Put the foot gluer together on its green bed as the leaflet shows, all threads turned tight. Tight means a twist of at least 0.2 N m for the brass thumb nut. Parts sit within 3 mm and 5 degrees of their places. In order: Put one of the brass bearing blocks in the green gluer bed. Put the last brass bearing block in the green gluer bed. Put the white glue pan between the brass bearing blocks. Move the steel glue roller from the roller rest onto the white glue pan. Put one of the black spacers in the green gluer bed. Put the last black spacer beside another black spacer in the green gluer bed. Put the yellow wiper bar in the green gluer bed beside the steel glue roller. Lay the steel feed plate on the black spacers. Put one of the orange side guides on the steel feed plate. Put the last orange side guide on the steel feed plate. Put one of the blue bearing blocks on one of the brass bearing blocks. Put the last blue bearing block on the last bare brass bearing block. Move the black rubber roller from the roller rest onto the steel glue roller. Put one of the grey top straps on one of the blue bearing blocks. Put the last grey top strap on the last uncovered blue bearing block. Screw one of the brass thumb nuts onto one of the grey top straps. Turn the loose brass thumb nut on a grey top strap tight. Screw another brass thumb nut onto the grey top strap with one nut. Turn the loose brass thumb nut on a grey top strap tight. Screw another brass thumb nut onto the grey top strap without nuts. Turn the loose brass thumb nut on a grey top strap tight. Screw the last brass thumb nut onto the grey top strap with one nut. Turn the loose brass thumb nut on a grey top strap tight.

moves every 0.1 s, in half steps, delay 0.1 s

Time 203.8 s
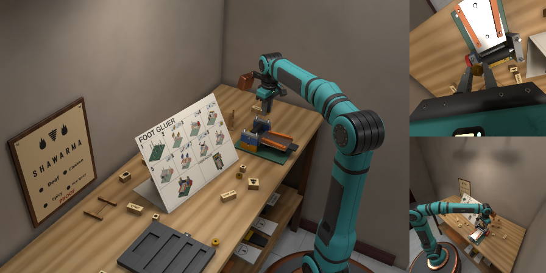C535 R568739629502600502431502428024

R448506412
R461518434
R477524460498502502500
R489524478
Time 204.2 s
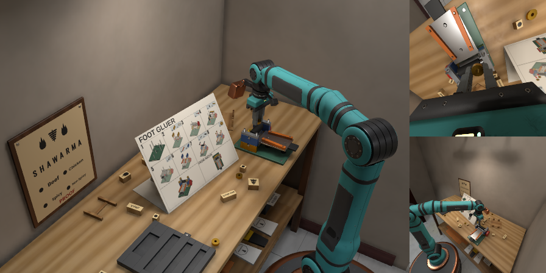C535 R557740612500600501429501430024

R497514490
hold
R500498498
hold
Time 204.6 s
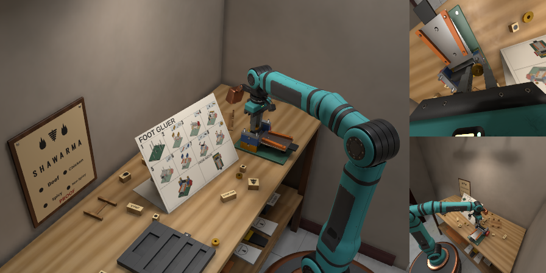C535 R556744610500600500428500430024

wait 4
R503498496
R505502495
R505504493
R507504491
R507504491
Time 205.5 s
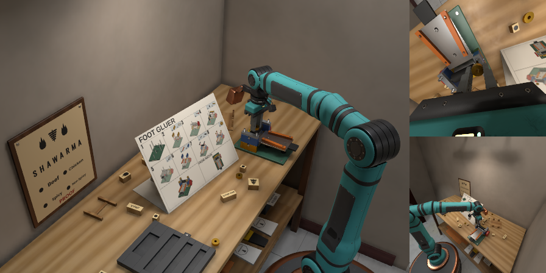C535 R556744609500600500428500430024

R507506491
R507508491
R505508495
R503508496
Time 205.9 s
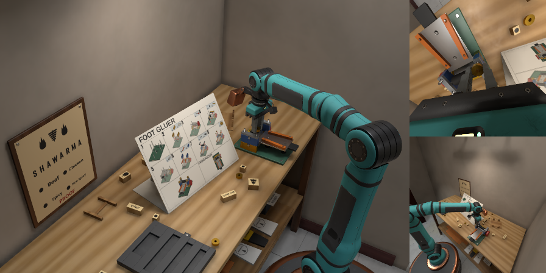C535 R557746608500600500428500430024

R500510498
R500512498
R500512498
R500512498
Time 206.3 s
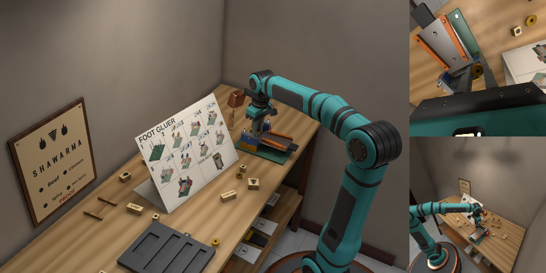C535 R558748608500600500428500430024

R500510498
R502508498
hold
hold
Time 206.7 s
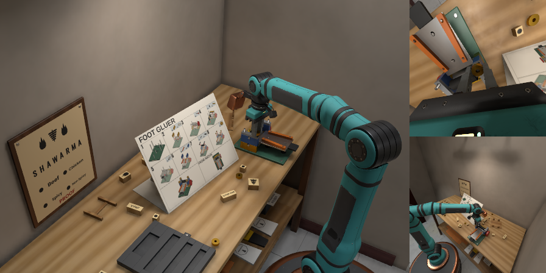C535 R557750608500600500428500430024

R502498498
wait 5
R502498498500542500500
R502498498500586500500
R502498498500616500500
R502498498500622500500
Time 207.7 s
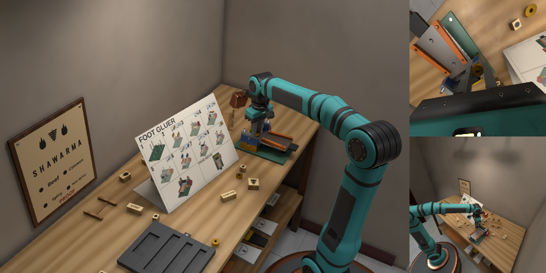C535 R557750608500600500414500448024

R502498498500622500500
R500498498500622500500
R500498498500622500500
R500498498500622500500
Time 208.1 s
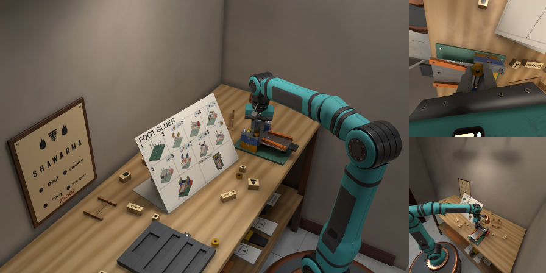C535 R558750608500600500403500522024

R500498498500624500500
R500498498500624500500
R500496498500622500500
R500496500500622500500
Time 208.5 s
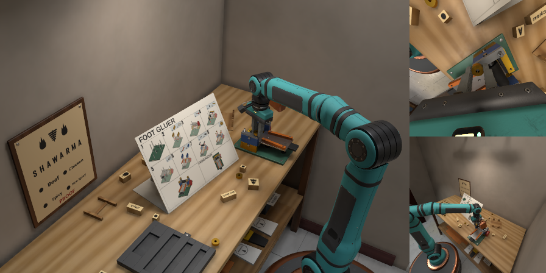C535 R558750608500600500446500584024

R500496500500622500500
R500496500500624500500
R498496500500624500500
R498496500500616500500
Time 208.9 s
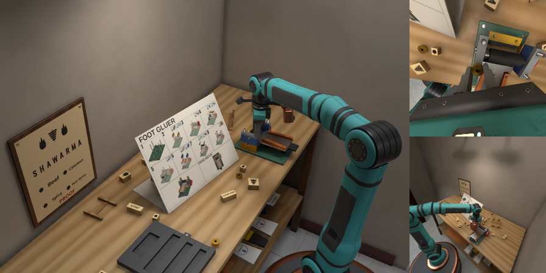C535 R558750608500600500520500598024

R500496500500580500500
R500496502500538500512
hold
hold
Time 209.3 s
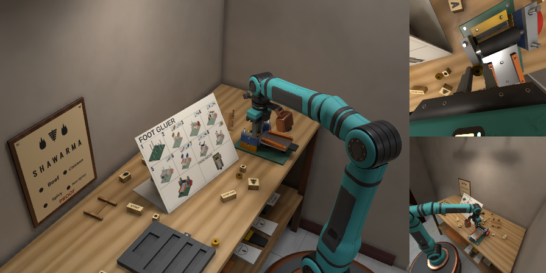C535 R558750607501600499568500573024

hold
hold
R500498500
R501498496502492500500
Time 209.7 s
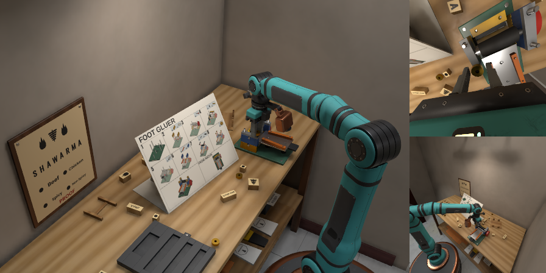C535 R558750608501600499568500573036

R501498496502458500500
R500496498500420500500
R500498498500392500500
R500498498500382500500
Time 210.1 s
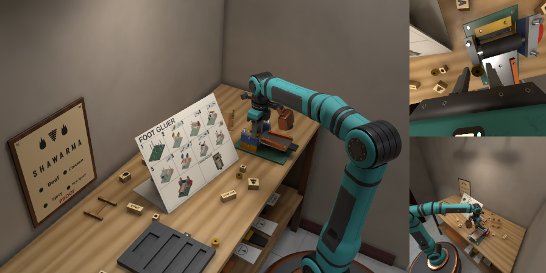C535 R557750608501600500543500591036

R503498496500380500500
R502496498500380500500
R502498498500382500500
R500498498500382500500
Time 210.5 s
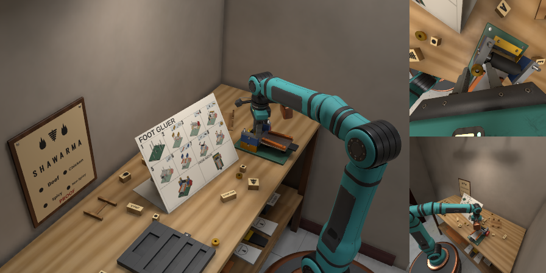C535 R558750608501600500478501598036

R500498498500382500500
R500498498500380502500
R500498498500380502500
R502498498500382502500
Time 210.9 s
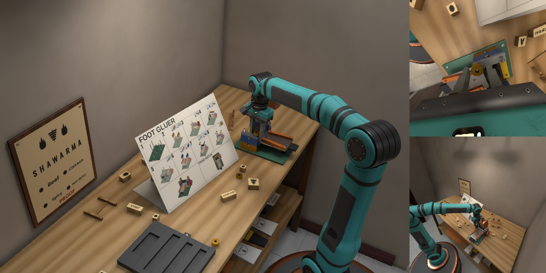C535 R557750608501600499413501549036

R500496498502382500500
R500496498502382500500
R501498496500382500500
R503498496500386500500
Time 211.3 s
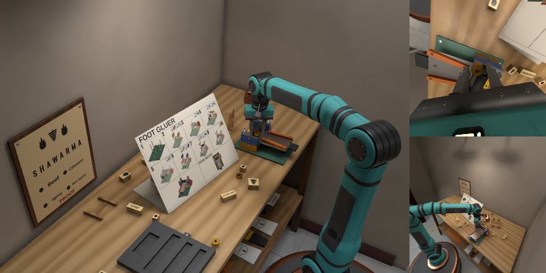C535 R557750608501600500401501485036

R502502498500406502500
R502504498500434502500
R500504498500464500500
R500500498500486500500
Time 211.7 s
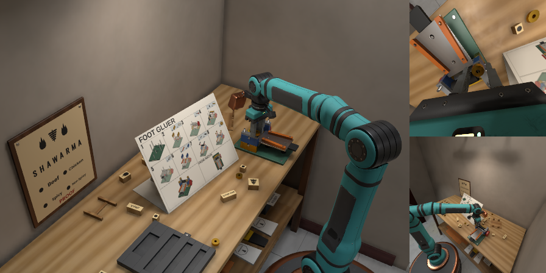C535 R558751608500600500427500431036

hold
hold
R500498498500500500478
hold
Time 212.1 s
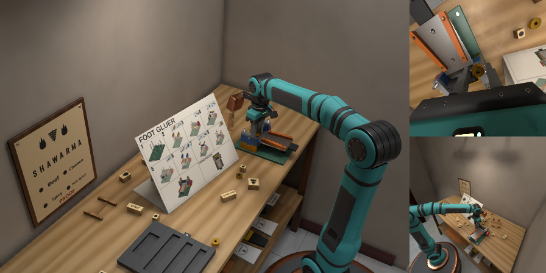C535 R558751608500600500432500427036

hold
hold
R502498498500508500500
R502498498500544500500
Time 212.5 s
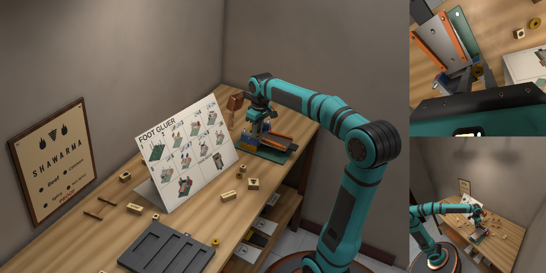C535 R557751608500600500431500428024

R502498498500586500500
R502498498500614500500
R502498498500622500500
R502498498500624500500
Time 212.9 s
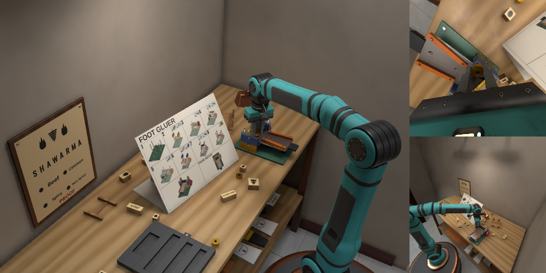C535 R558751608500600500404500471024

R500498498500624500500
R500498498500624500500
R500498498500624500500
R500498498500624500500
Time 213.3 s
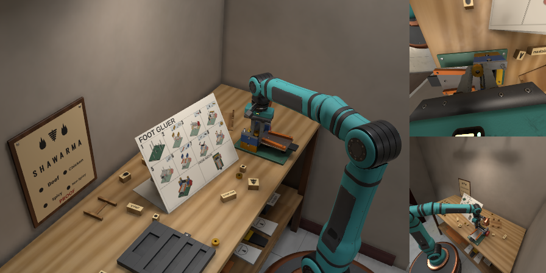C535 R558751608500600500412500547024

R500498500500626498500
R500496500500626498500
R500496500500624500500
R500496500500624500500
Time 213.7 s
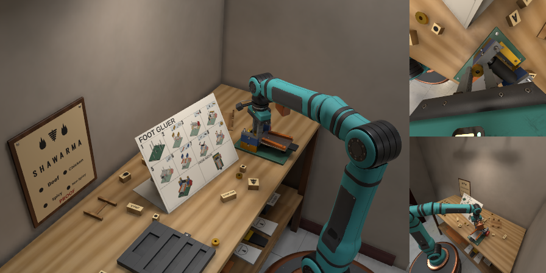C535 R558751608500600500471500596024

R500496500500624500500
R500496500500624500500
R500496500500618500500
R500496500500582500500
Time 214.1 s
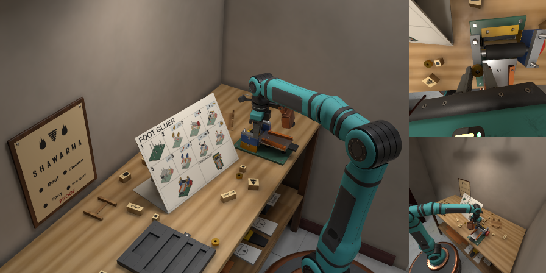C535 R558751608500600500547500588024

R500496500500540500512
hold
hold
hold
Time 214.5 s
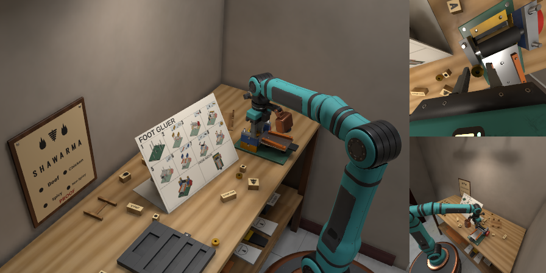C535 R558751608500600500569500573036

R500498498500492500500
R500498498500456500500
R500498498500416500500
R500498498502386500500
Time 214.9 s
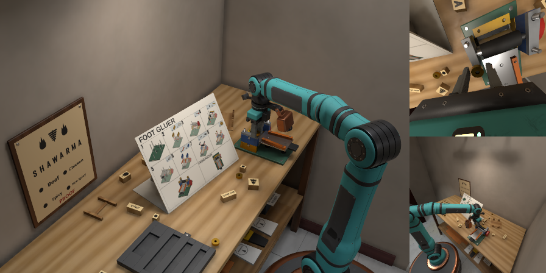C535 R557751608500600499557500582036

R502498498502376500500
R502498498500376500500
R500498498500376500500
R500498498500376500500
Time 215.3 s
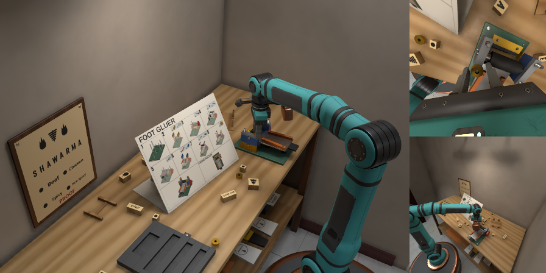C535 R558751608500600499484501599036

R501496496502374500500
R503496496500376500500
R500496498500376500500
R500498498500376500500
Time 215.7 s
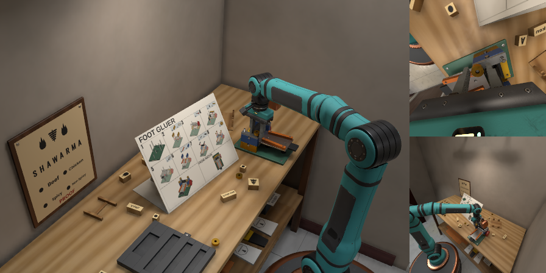C535 R558751608501600500419501558036

R500498498500374502500
R502498498500376502500
R502498498500376502500
R500498498500376500500
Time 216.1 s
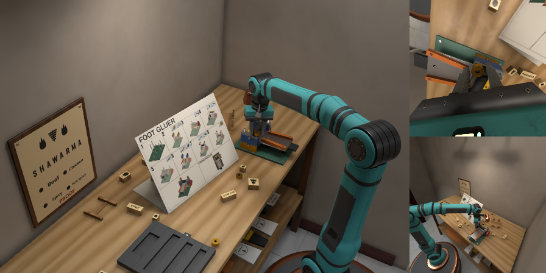C535 R558751608500600499401500484036

R500498498500382500500
R500498498500418500500
hold
hold
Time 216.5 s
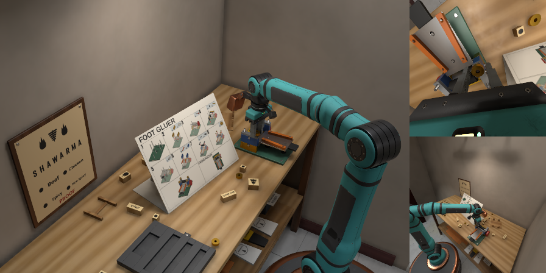C535 R557751608501600500431500428036

hold
hold
R502496498500500502478
hold
hold
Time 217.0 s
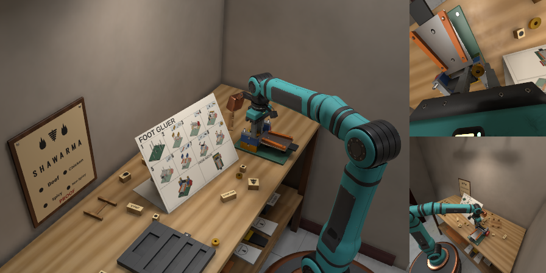C535 R557751608500600499432500427025

hold
R502498498502524500500
R502498498502566500500
R502498498500602500500
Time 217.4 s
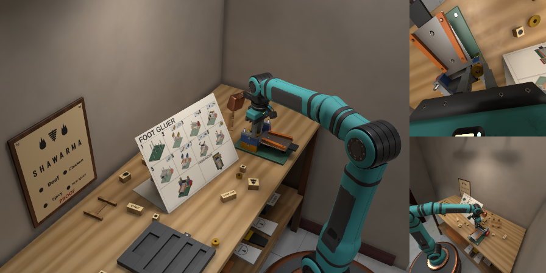C535 R557751608500600500426500433024

R502498498500620500500
R502498498500624498500
R502496498500626498500
R500496498500626498500
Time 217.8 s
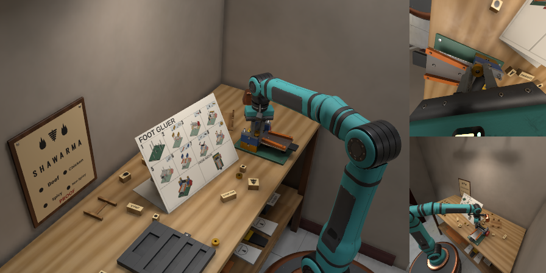C535 R558751608500600500400500500024

R500496498500626500500
R500496498500624500500
R500496498500624498500
R500496498500624498500
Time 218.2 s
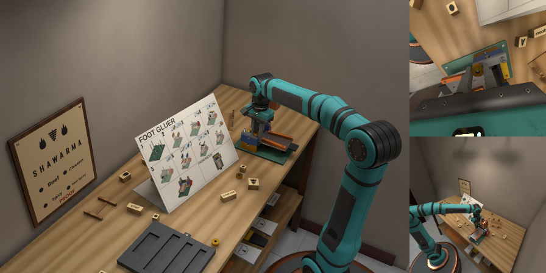C535 R558751608500600500429500571024

R500496500500624500500
R500496500500624500500
R500496500500624500500
R498496500500624500500
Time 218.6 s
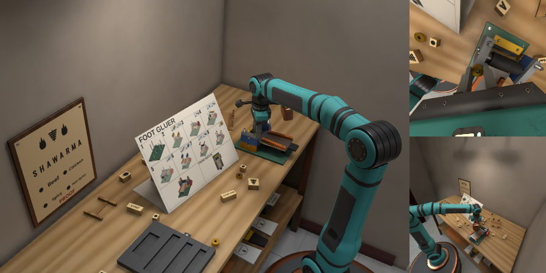C535 R558751608500600500500500600024

R498496500500626500500
R498496500500602500500
R500496502500560500500
R500496502500522500512
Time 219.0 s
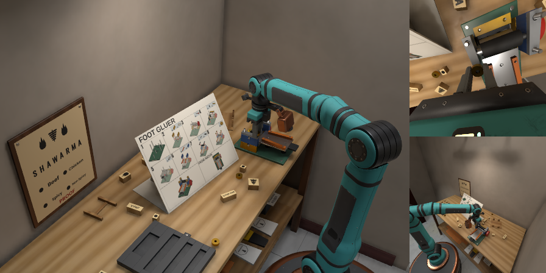C535 R558751607500600500565500576024

hold
hold
hold
R501498496500476500500
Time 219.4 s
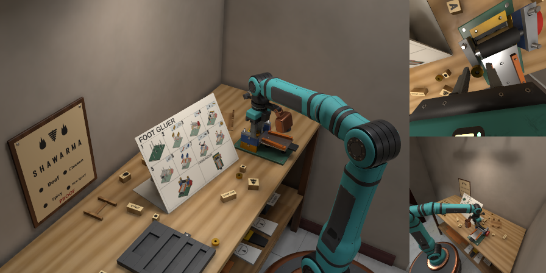C535 R558751608500600500568500573036

R501498496500434500500
R500498498500398500500
R500498498500380500500
R500498498500376500500
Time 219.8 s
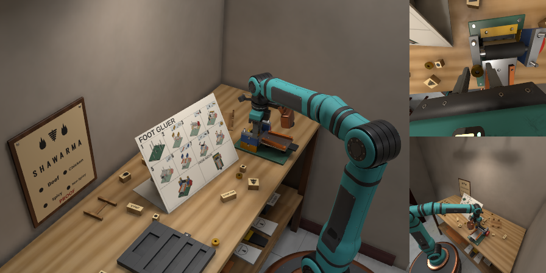C535 R558751608501600499532500595036

R500496498500376500500
R502496498500376502500
R502498498500376502500
R502498498502376500500
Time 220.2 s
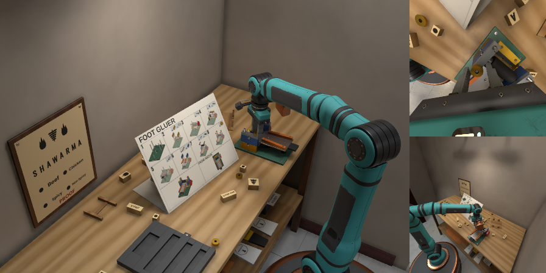C535 R558751608500600499447501585036

R501498496502376500500
R501496496502376500500
R500498498500374500500
R500498498500374500500
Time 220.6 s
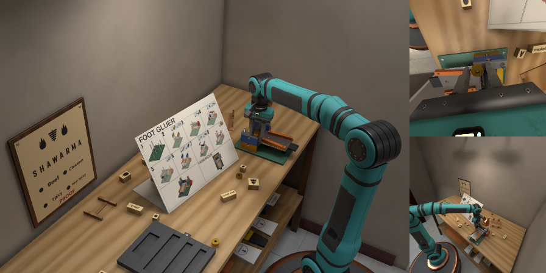C535 R558751608501600500405501532036

R500498498500376500500
R502498498500376502500
R502498498500376502500
R502498498500398500500
